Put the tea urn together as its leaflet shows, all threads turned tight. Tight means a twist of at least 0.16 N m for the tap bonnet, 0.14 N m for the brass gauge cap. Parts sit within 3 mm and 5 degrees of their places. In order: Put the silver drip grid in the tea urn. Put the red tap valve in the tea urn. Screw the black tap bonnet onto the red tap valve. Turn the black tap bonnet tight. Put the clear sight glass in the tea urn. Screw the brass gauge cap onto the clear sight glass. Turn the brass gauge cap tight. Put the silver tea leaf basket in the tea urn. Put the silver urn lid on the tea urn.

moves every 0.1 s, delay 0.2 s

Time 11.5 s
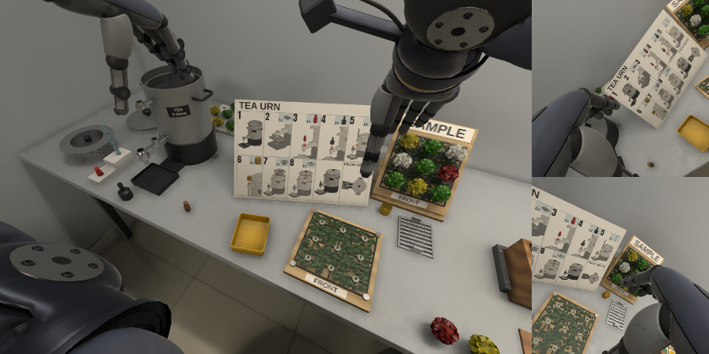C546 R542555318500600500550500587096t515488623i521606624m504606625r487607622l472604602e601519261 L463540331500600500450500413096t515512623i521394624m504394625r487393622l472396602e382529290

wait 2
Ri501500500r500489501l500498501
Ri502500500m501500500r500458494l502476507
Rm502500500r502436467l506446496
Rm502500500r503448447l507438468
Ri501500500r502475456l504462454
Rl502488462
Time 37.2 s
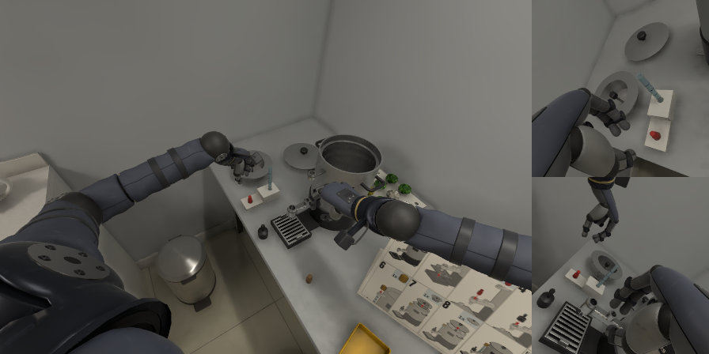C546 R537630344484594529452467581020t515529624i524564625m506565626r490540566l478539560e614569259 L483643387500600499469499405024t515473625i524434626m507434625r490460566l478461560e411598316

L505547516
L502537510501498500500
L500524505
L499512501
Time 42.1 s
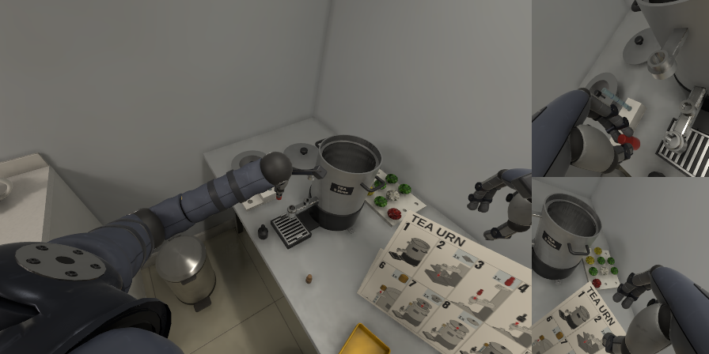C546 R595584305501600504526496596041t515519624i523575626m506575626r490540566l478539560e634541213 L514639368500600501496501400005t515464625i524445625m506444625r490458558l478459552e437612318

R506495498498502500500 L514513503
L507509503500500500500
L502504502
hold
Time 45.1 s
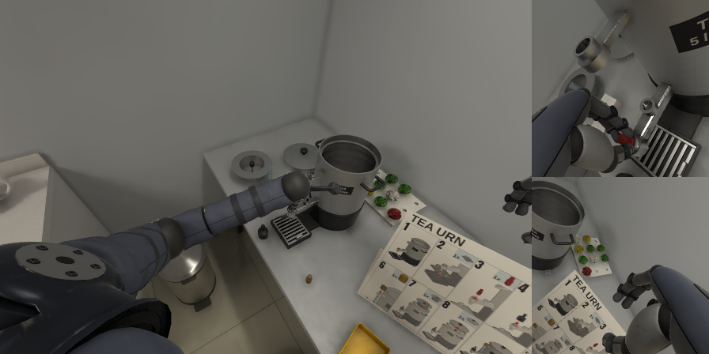C546 R601579301500600500534500594041t515519624i523575626m506575626r490540566l478539560e634539208 L523654367502600498499498400005t515464625i524445626m506444625r490458558l478459552e446617315

Lt501498500i500501500m500501500
Lt500501500i500499500m500499500
L500502499t500502500i500498500m500498499
Lt500503500i500496500m500496500
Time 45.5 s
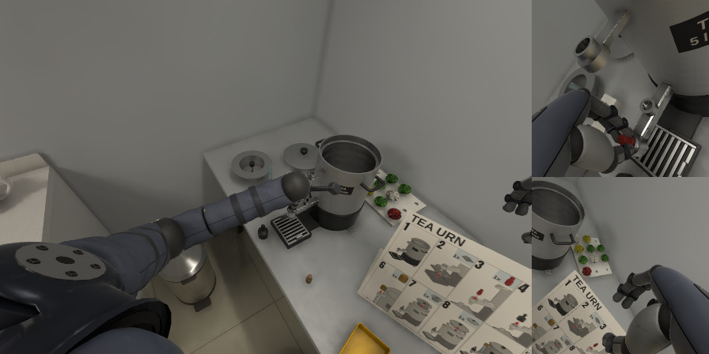C546 R601579301500600500534500594041t515519624i523575626m506575626r490540566l478539560e634539208 L523654367502600498499498400006t514465625i524445626m507444626r490458558l478459552e446617315

Lt500504500i500495500m500495500
Lt501508499i501488500m500490500r500502503l500500502
L499502500t501506500i500486500m500492500r500502504l501503503
Lt501503500i500487500r500501503l501502504
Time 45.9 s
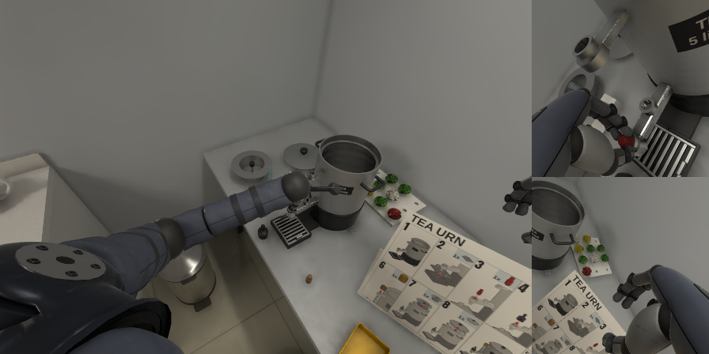C546 R601579301500600500534500594041t515519624i523575626m506575626r490540566l478539560e634539208 L523654367502600498498498400013t514469625i523442625m506439625r490458558l478459552e446617315

Li500498500r500500502l500501502
Li500502500m500501500r500500502l500500502
Li500504500m500501500
L500498500r500500502l501500502
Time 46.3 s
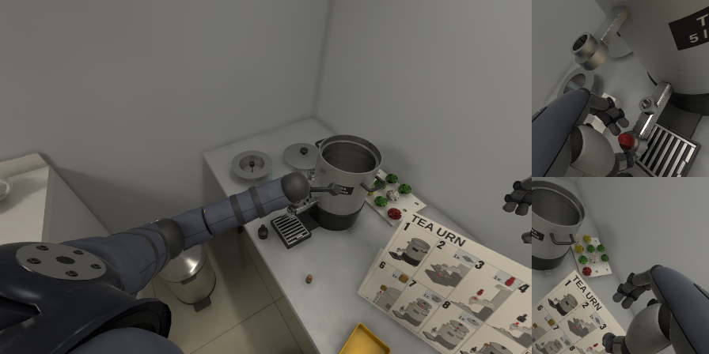C546 R601579301500600500534500594041t515519624i523575626m506575626r490540566l478539560e634539208 L523654366502600497498497400027t515473625i524430625m507432625r490459562l478461556e446617315

L499492499r500500502l501500502
L496486498r500500502
L488480495500497500500r500500502l500500502
L479478492500494500500
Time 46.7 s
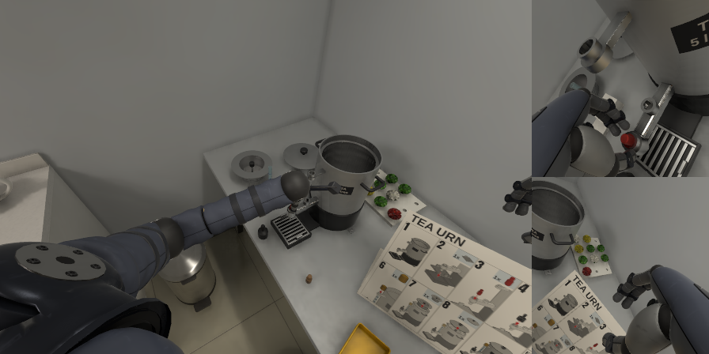C546 R601579301500600500534500594041t515519624i523575626m506575626r490540566l478539560e634539208 L523652366502600497498497400025t515473625i523433625m507433625r490459564l479461558e446617315

L472491491500488501500
L469507493501482501500
L470519496501478501500
L472525498501477502500
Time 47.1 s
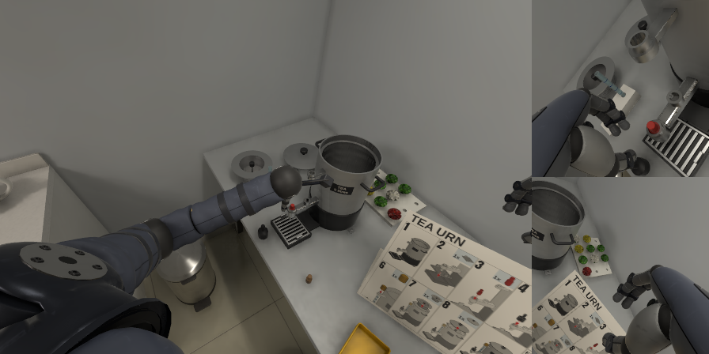C546 R601579301500600500534500594041t515519624i523575626m506575626r490540566l478539560e634539208 L513646363502600498513498401025t515473625i523433625m507433625r490459566l478461560e441617314

L477532499501479502500e498509488
L482536500501484501500e499508489
L490531500500491501500e501507490
L495523499500496501500e502504493
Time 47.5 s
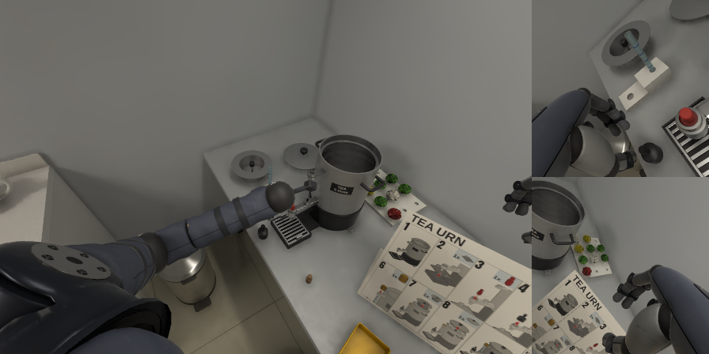C546 R601579301500600500534500594041t515519624i523575626m506574626r490540566l478539560e634539208 L501659362500600500544500410025t515473625i523433625m507433625r490459566l478461560e438621308

L499513499
hold
hold
hold
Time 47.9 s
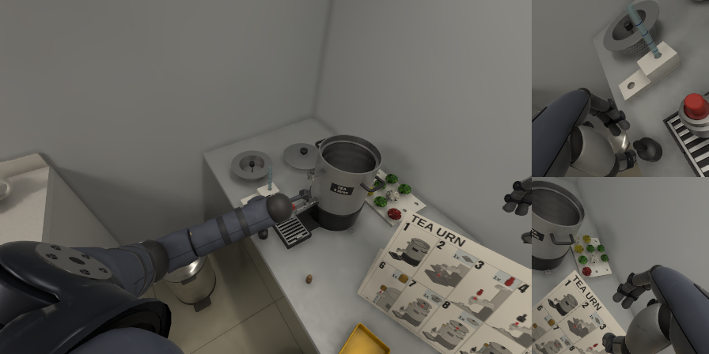C546 R601579301500600500534500594041t515519624i523575626m506575626r490540566l478539560e634539208 L499668362500600500549500413025t515473625i523433625m507433625r490459566l478461560e439623305

Lt500508499i500492500m500492500
Lt500511499i500489500m500489500
Lt500510500
hold
hold
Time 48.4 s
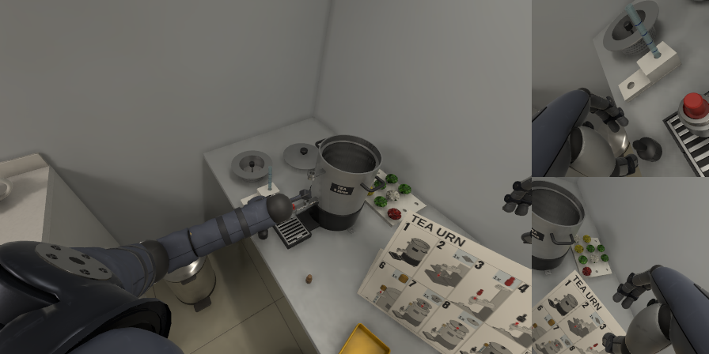C546 R601580301500600500534500594041t515519624i523575626m506575626r490540566l478539560e634539208 L499667362500600500549500413041t515481624i523425625m507425625r490459566l478461560e439623305

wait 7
L500503500
L500509501
L500519500
L500529500
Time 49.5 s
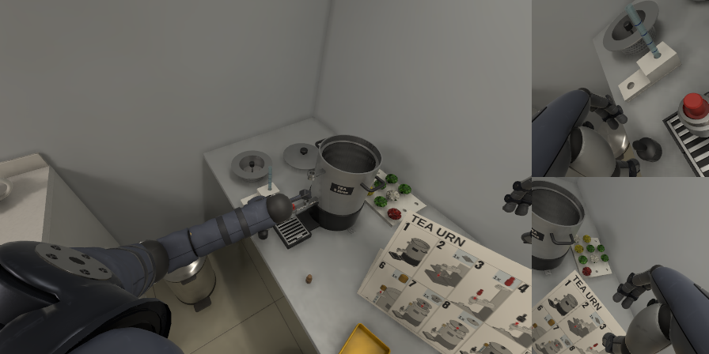C546 R601580301500600500534500594041t515519624i523575626m506575626r490540566l478539560e634539208 L499668362500600500549500413047t515484625i523422625m507422625r490459566l478461560e439623305

L500532500
L500529500
L500522500
L500513499
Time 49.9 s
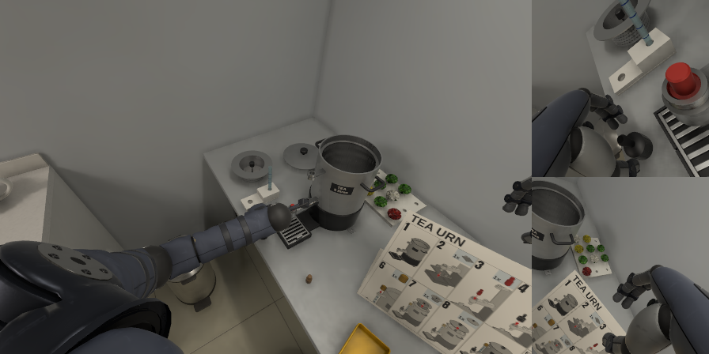C546 R601580301500600500534500594041t515519624i523575626m506574626r490540566l478539560e634539208 L499679362499600500549500413047t515484625i523422625m507422625r490459566l478461560e440625302

L500506499
hold
hold
L499500500
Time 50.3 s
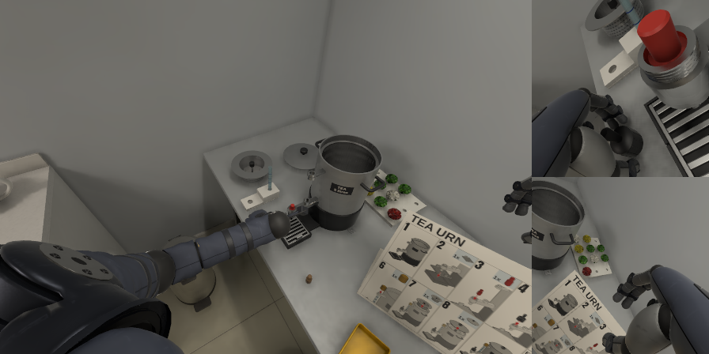C546 R601580301500600500534500594041t515519624i523575626m506575626r490540566l478539560e634539208 L499686362499600500549500413047t515484625i523422625m507422625r490459566l478461560e442626301

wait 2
Lt500493500i500504500m500504500
Li500505500m500505500
Lt500493500i500505500m500505500
Lt500495500i500505500m500505500
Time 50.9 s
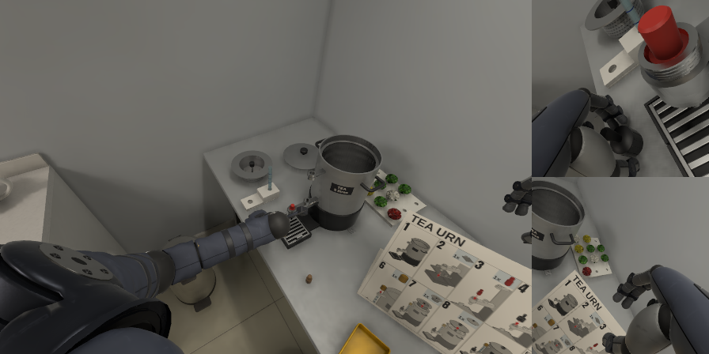C546 R601580301500600500534500594041t515519624i523575626m506574626r490540566l478539560e634539208 L499686362500600500549500413042t515481625i523424625m507424625r490459566l478461560e442626300

Lt500495500i500505500m500505500
Lt500495500i500505500m500505500
Lt500498499i500501500m500501500
Lt500492498i500502499m500502499r500500499l501500499
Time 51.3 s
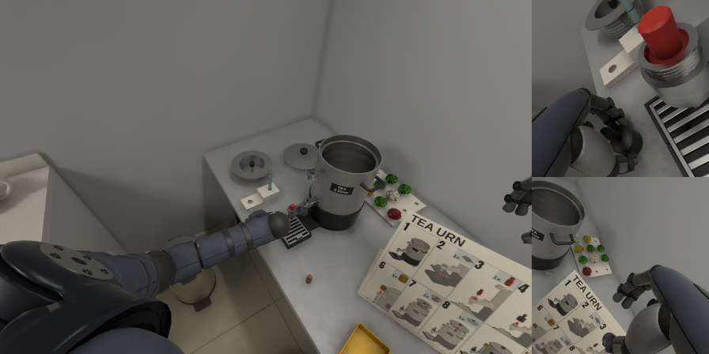C546 R601580301500600500534500594041t515519624i523575626m506575626r490540566l478539560e634539208 L499686362500600500549500413031t515476625i524429626m507430625r490459566l478461560e441626300

Lt501487496i499505498m500504498r500500497l501500497
Lt501485496i499507498m499506497
Lm499507498r500500497
Lr500500497l501499497
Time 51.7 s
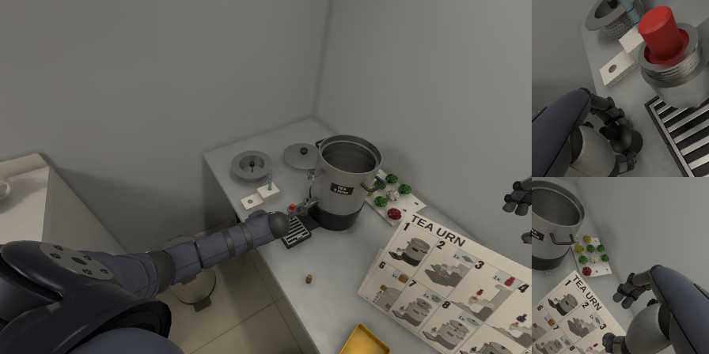C546 R601580301500600500534500594041t515519624i523575626m506575626r490540566l478539560e634539208 L499686362500600500549500413029t515474624i524430625m507430625r490459564l479461558e441626300

hold
Lr500500497
Lr500499497l500500498
L500498500
L500489499500499500500r500499497l500500498
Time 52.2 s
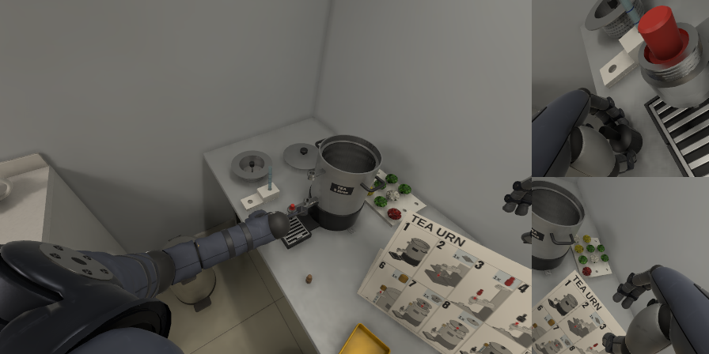C546 R601580301500600500534500594041t515519624i523575626m506575626r490540566l478539560e634539208 L499686362500600500549500413029t515474624i524430625m506430625r490459560l479460555e441626300

L500478497500498500500e496497505
L501465490500494500500e497497504
L502456483500490500500i499508499r500499499l500499499e502499502
L503456482500488500500
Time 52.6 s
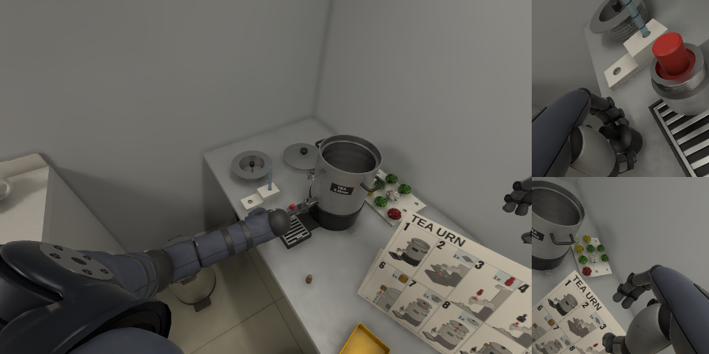C546 R601580301500600500534500594041t515519624i523575626m506575626r490540566l478539560e634539208 L499681362500600500550500414029t515474624i524430625m506430625r490458557l479460552e440626301

L505458483500487500500e519506495
L509461489500488500500e544520470
L511466499499489500500e566523456
L510470504499490501500e570512463
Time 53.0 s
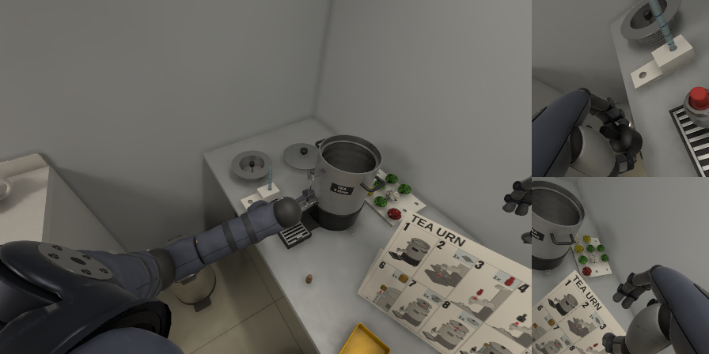C546 R601579301500600500534500594041t515519624i523575626m506574626r490540566l478539560e634539208 L501662354500600501564501423029t515474624i524430626m506430625r490458557l478459551e444627301

L515471509500492502500e563498482
L525473517500495502500e555486503
L532479523500498501500
L534492523e526481524
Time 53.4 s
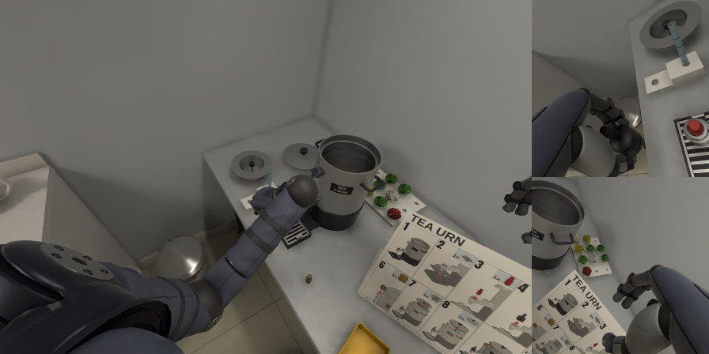C546 R601579301500600500534500594041t515519624i523575626m506574626r490540566l478539560e633539209 L506647356500600500575500434029t515474624i523430626m506430625r490458556l478459551e472632287

L529503518e512484525
L520507512e503489519
L511506506e499494512
L504503502e498498506
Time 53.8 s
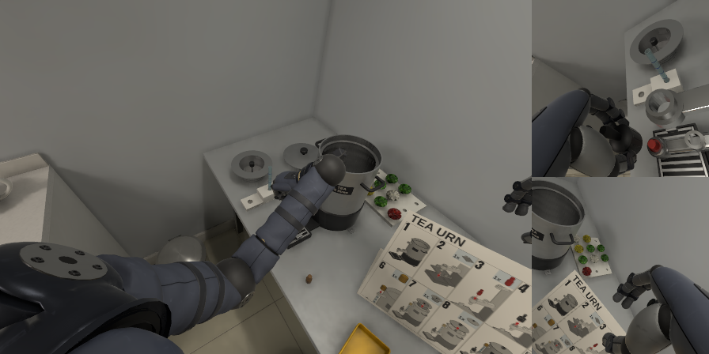C546 R601580301500600500534500594041t515519624i523575626m506574626r490540566l478539560e633539208 L520643365499600500576501435029t515474624i523430626m506430625r490458556l478459551e485624296

Lt500487497m501507498r500499499l500499499
hold
hold
L501503499501500501500
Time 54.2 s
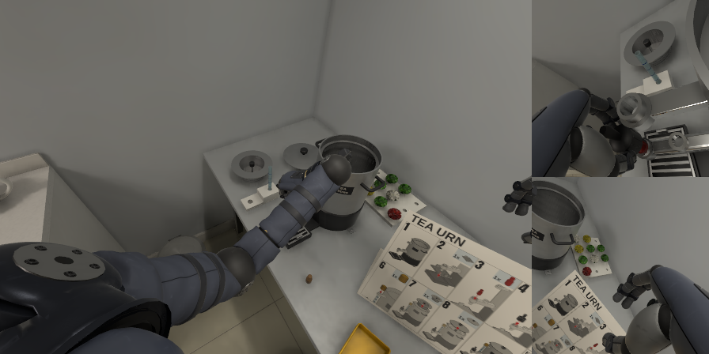C546 R601579301500600500534500594041t515519624i523575626m506575626r490540566l478539560e634539208 L523645367499600500576501435029t515474624i523430626m506430625r490457556l478459551e485622300

L501506499503500501500e496501501
L501509499e493502502
L500511499501500501500e494502502
L500512500
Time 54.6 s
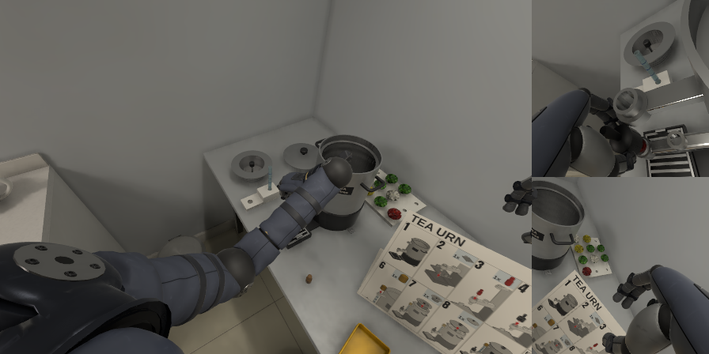C546 R601579301500600500534500594041t515519624i523575626m506575626r490540566l478539560e634539208 L523646367498600502576503435029t515474624i524430626m507430625r490457556l478458551e484622300

L500510500
L500507499
L500505500
hold
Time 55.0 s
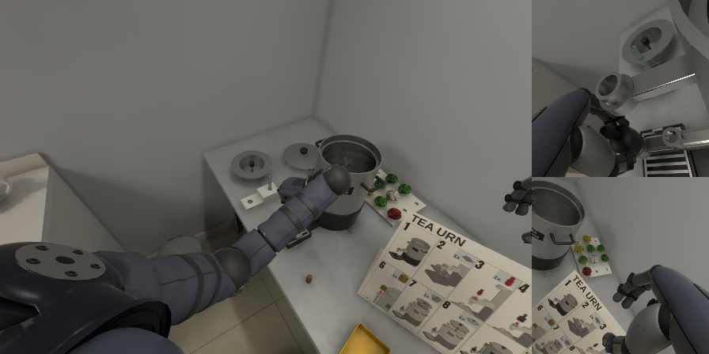C546 R601579301500600500534500594041t515519624i523575626m506575626r490540566l478539560e634539208 L523651367497600503576504435029t515474624i524430626m507430625r490457556l478458551e482623300

hold
hold
L500500500500510499500
L499500500499521499500
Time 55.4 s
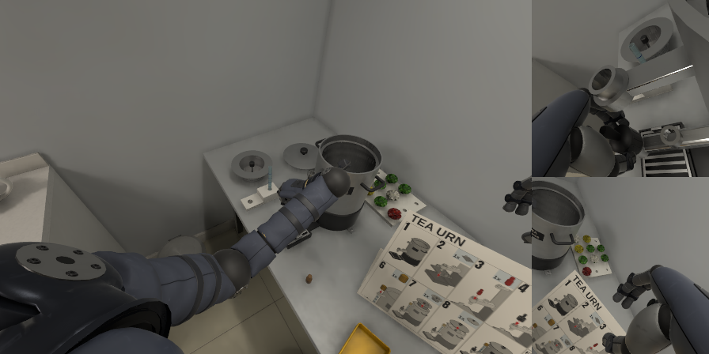C546 R601579301500600500534500594041t515519624i523575626m506575626r490540566l478539560e634539208 L523652367498600503576504435029t515474624i524430626m507430625r490457556l478458551e482623299

L499500501499532500500
L499500501499541500500e455509503
L499500502499546499500e446503510
L499501502499546499500
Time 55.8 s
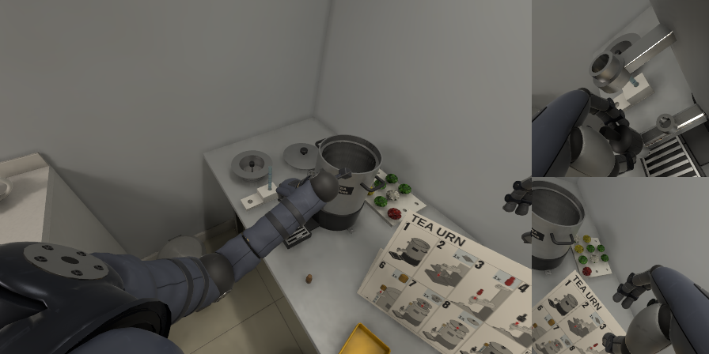C546 R601579301500600500534500594041t515519624i523575626m506575626r490540566l478539560e634539208 L523652367499600502554503416029t515475624i523431625m507431625r490457556l478458551e474626299

L499500501498546500500
L500500501498546500500e455488516
L500500501499546500500
L500500501500546499500
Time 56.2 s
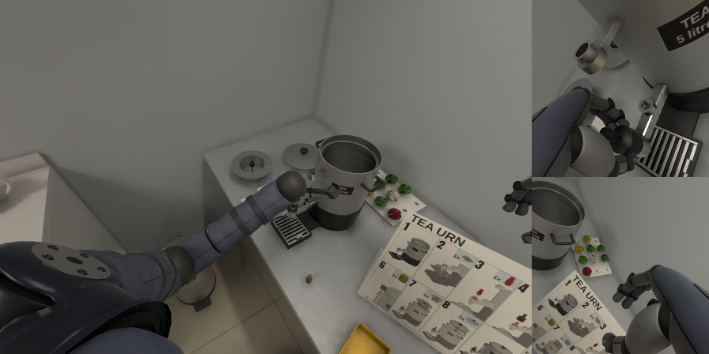C546 R601579301500600500534500594041t515519624i523575626m506575626r490540566l478539560e634539208 L523652367499600500477500403029t515475624i523431625m507431625r490457556l478458551e452626303

L500500501499546499500t502485496i499506498m499505498
L500500500499546499500
L500500501499546499500
L500500501499544499500
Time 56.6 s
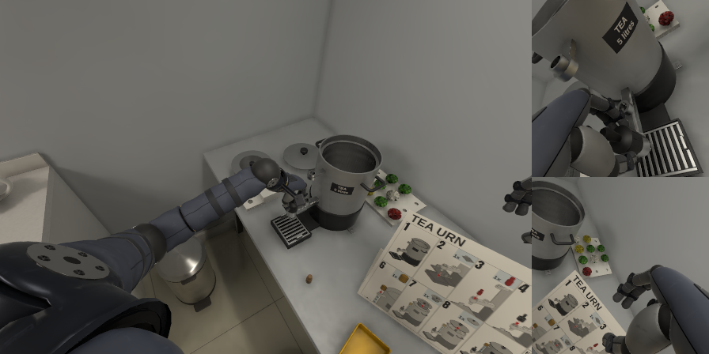C546 R601579301500600500534500594041t515519624i523575626m506574626r490540566l478539560e634539208 L523652367499600500419499441029t515475624i523431625m506431625r490457556l478458551e437618312

L500499500500536499500
L501499500500526499500t499486497
L501499500500514500500
L501499500500505500500
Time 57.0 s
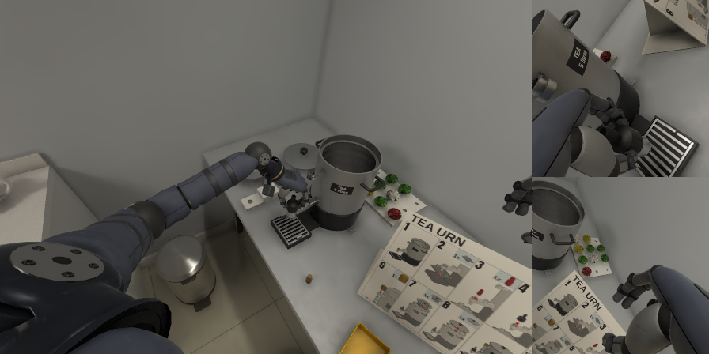C546 R601579301500600500534500594041t515519624i523575626m506574626r490540566l478539560e634539208 L523652367500600500400500496029t517475624i523430625m506431625r490457556l478458551e436609320

hold
hold
L500500500500498500500t499489498i500505499m501504499
L500500500500495500500t500496500i500502500m500501500
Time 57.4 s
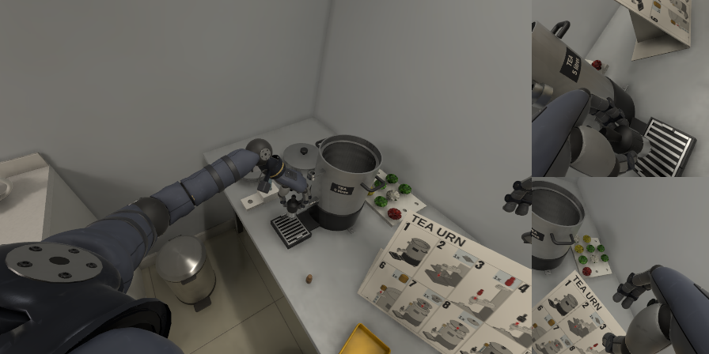C546 R601579301500600500534500594041t515519624i523575626m506575626r490540566l478539560e634539208 L523652367500600500400500505029t516475624i523431625m506431624r490457556l478458551e438608322

L500499500500487500500t500501500i500499500m500499500
L500500500500476500500t500502500i500498500m499498500e493511487
L500501499500463500500i500498500m500498500e498523476
L500501499500453500500
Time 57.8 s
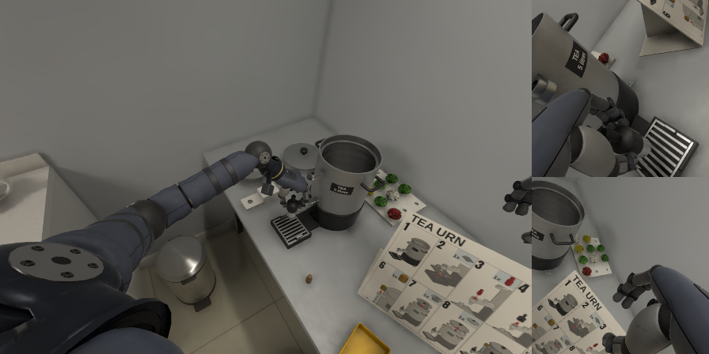C546 R601579301500600500534500594041t515519624i523575626m506575626r490540566l478539560e634539208 L523652367500600500401500490032t515477625i523430625m506430625r490457556l478458551e436609321

L500500500500448500500i499500500e512525474
L500499500501447501500t501501500i500501500r500501501l500501501
L501500500501447501500
L501500500500447501500t500501500
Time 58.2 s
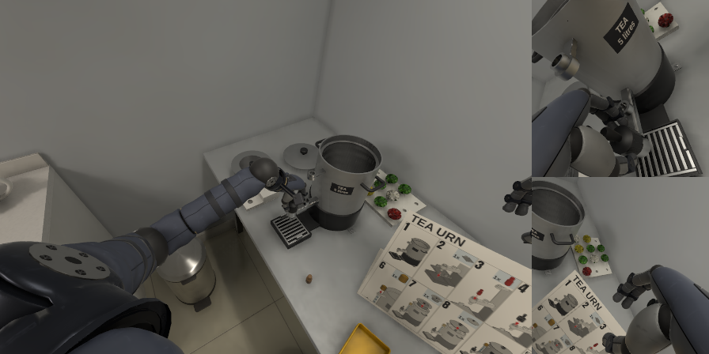C546 R601579301500600500534500594041t515519624i523575626m506575626r490540566l478539560e634539208 L523652367501600499432500427034t516478625i523429625m506429625r490457556l478458551e438619310

L500500500500447501500r500500501
L500500500500447501500e546502497
L500500499500447501500
L500499500500449502500i500499500r500500502l501500501e550491501
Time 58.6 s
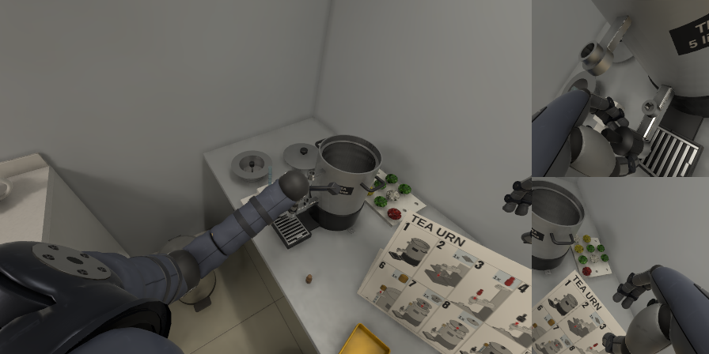C546 R601580301500600500534500594041t515519624i523575626m506574626r490540566l478539560e634539208 L523652367501600499506499400035t516479625i523429625m506429625r490458557l478459552e455627301

L501500499500459502500
L501500499500471502500l501501502
L500500499500484501500r500500502l501502503
Lm500499500l500501505
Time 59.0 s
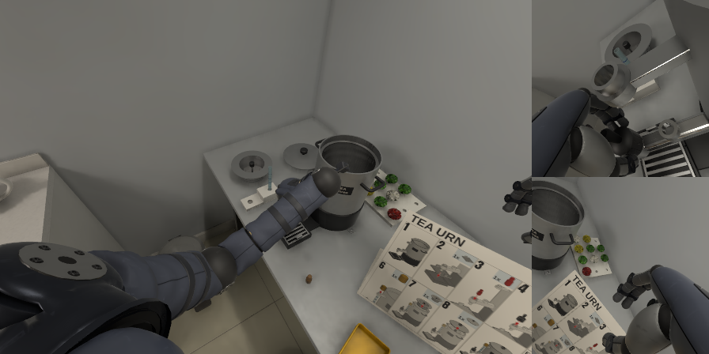C546 R601580301500600500534500594041t515519624i523575626m506574626r490540566l478539560e633539208 L523652367501600500567500426035t516479625i523429625m506429625r490458559l478459552e475624301

Li500499500r500503504
Lr500502504l500500503
Lt499494499i500503500m500504500r500501505l500500503
L500500500500501500500i500504500
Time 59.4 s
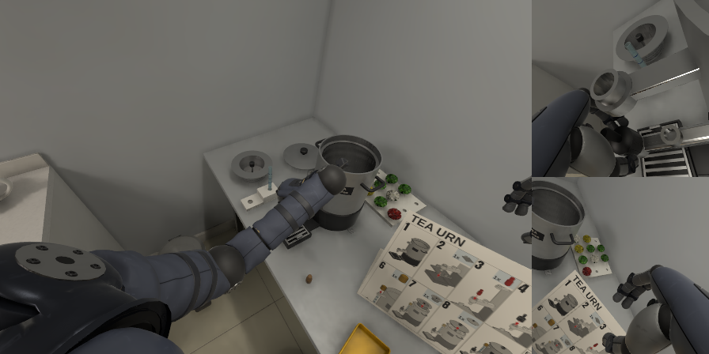C546 R601580301500600500534500594041t515519624i523575626m506575626r490540566l478539560e634539208 L523652367500600500574500433036t516479625i523428625m506428625r491460562l478461557e479623301

L500500500500505500500i500504500m500504500
L499500500500514500500t500499500i500499500m501500500
L499500500500523500500t500494499i500501500m500502499r500500499l501500499
L499500500500536500500t500488497i500504499m500504498r500500497l501500497e462508503
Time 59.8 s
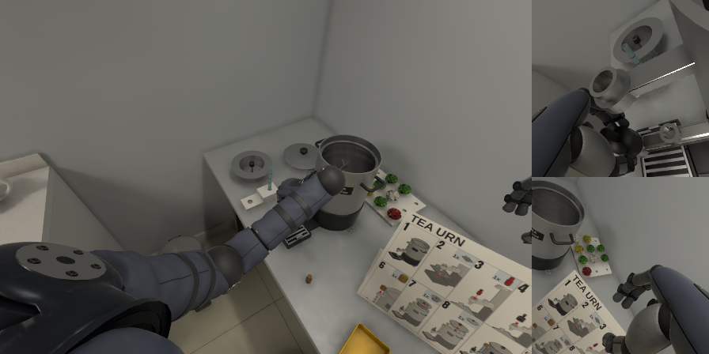C546 R601580301500600500534500594041t515519624i523575626m506575626r490540566l478539560e633539208 L523652367500600500569500428031t515477624i524431625m506431625r490460566l478461560e478623301

L499500500499547500500t500484496i499507499m500506498
L499500501499552500500t500486497r500500497
L499500501500553499500m500507499r499500497l500500498
L499500501500553499500t499486497l501500498e448487514
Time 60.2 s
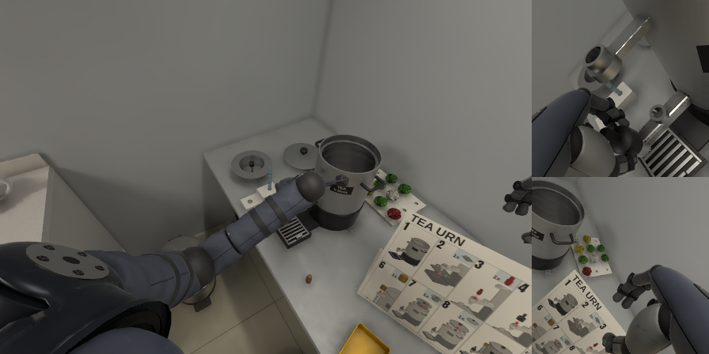C546 R601579301500600500534500594041t515519624i523575626m506575626r490540566l478539560e633539208 L523652367499600499517499401029t516475624i524431625m506431625r491460563l479461557e463626302

L499500501500553499500m500506498r500500497l501499498
L500500501500553499500r500499497l500499498
L500500500499552499500
L499500501499551499500r500499497l500500498
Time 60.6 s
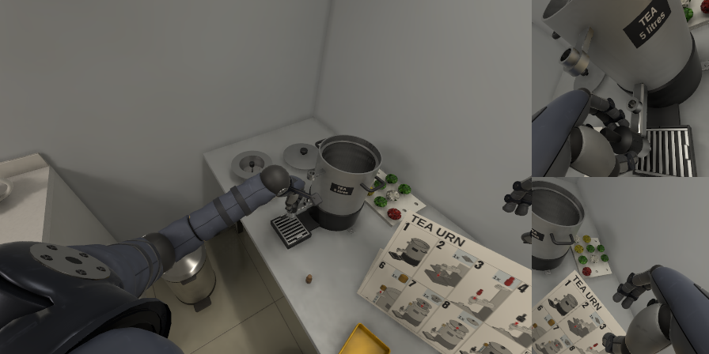C546 R601580301500600500534500594041t515519624i523575626m506575626r490540566l478539560e634539208 L523653367499600500440500420029t516475624i523431625m506431625r490460560l479460555e442622308

L499500501499550499500
L500500501499541499500r500499498l500499498
L500500501500530499500
L500499501500517499500
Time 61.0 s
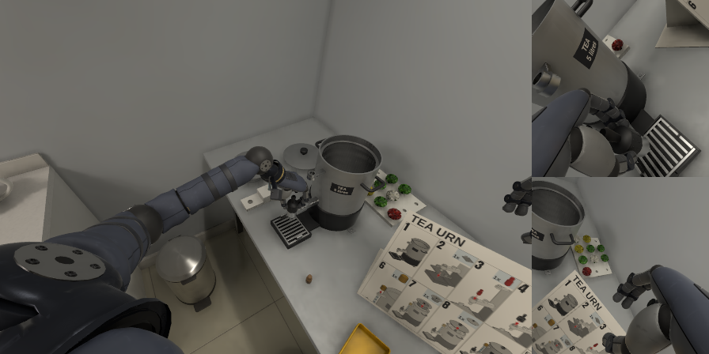C546 R601580301500600500534500594041t515519624i523575626m506575626r490540566l478539560e634539208 L523653367499600500401499483029t516475624i523431625m506431625r490459557l479460553e434611319

L500499501499506499500r499499499l500499499
hold
L500500500500500500500
Lt499489498i500505499m500505499
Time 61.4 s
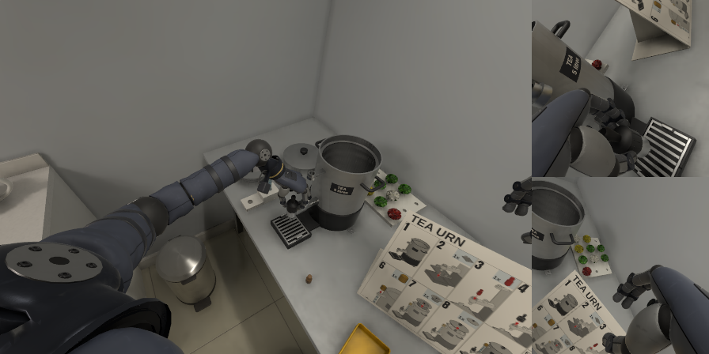C546 R601580301500600500534500594041t515519624i523575626m506575626r490540566l478539560e634539208 L523653367500600500400500505029t516475624i523431625m506431625r490458556l478458551e437608322

L500500501500499500500t500496499i500502499m500502499
L500500501500496500500t500501500i500499500m500499500
L500500500500489500500t500502500i499498500m500498500
L500500500500481500500t500502500i499497500m500497500
L500500500500470500500i500498500m500498500
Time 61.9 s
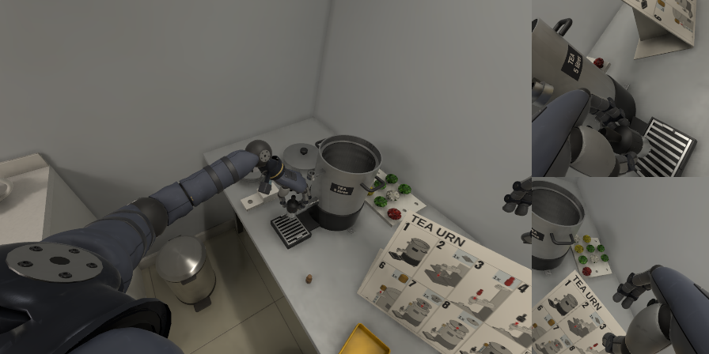C546 R601580301500600500534500594041t515519624i523575626m506575626r490540566l478539560e634539208 L523653367500600500400500499032t516477624i524430625m506430625r490457556l478458551e437608322

L500500500500460501500t500501500m500499500e495516483
L500500499500455500500m500501500
L501500499500454500500r500501502l501502502
L501500500501455501500m500500501r500502506l500501503
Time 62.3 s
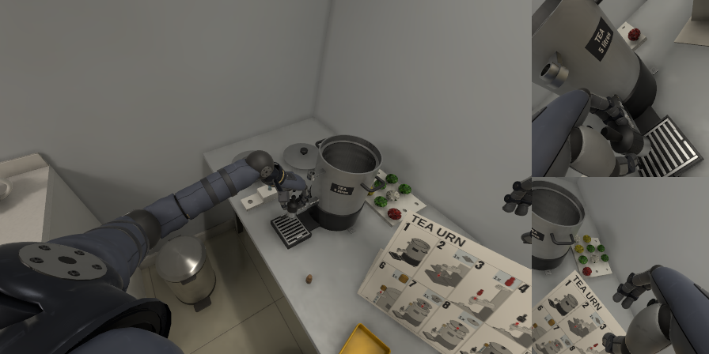C546 R601579301500600500534500594041t515519624i523575626m506575626r490540566l478539560e634539208 L523652367500600499413500451035t516478624i524428625m506428625r490457556l478458551e434612317

L500500500501455501500m500499500r500501505l500501504
L500500500500454500500r500501503l500501503
L500500500500454501500r500500502l500500502
L500500499500454501500r500500502l500500502
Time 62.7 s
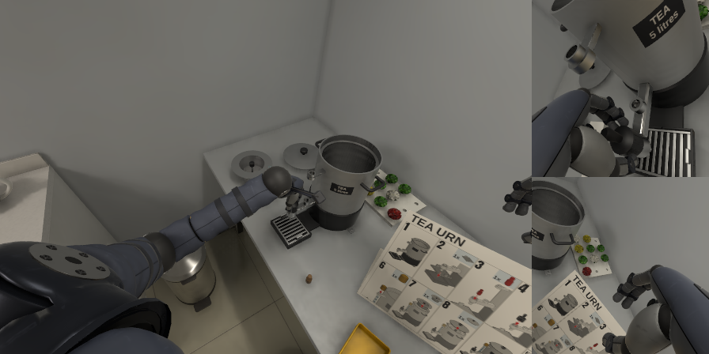C546 R601579301500600500534500594041t515519624i523575626m506575626r490540566l478539560e634539208 L523652367501600500465500406036t515479625i524428625m506428625r490459561l478459554e442621308

L501500499500454501500r500500502l501500502
L501500499500455502500r500500502
L501500499499456502500e547492500
L501500499499463501500l500501501
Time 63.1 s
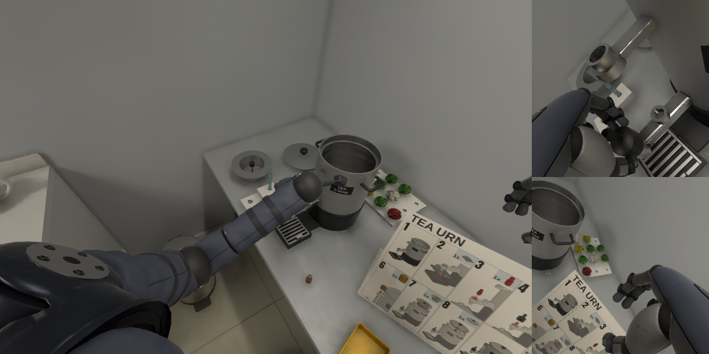C546 R601579301500600500534500594041t515519624i523575626m506575626r490540566l478539560e634539208 L523652367501600500534500406036t515479625i524428625m506428625r490459563l478460557e461626303

L501500499500473501500r500500501l500501501
L500500499500486501500
Lr500500501l501500501
Lr500500501l501500501
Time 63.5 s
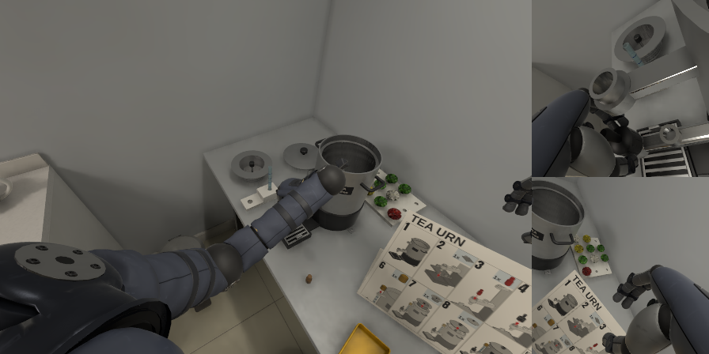C546 R601579301500600500534500594041t515519624i523575626m506574626r490540566l478539560e633539208 L523652367500600500574500433036t515479625i524428625m506428625r490459564l478461558e478623302

L500500500500500500500r500500501
hold
Lt500496500i500503500m500503500r500500501
L500500500499501500500t500494500i500505500m500504500
L499500500499504500500i500505500m500504500
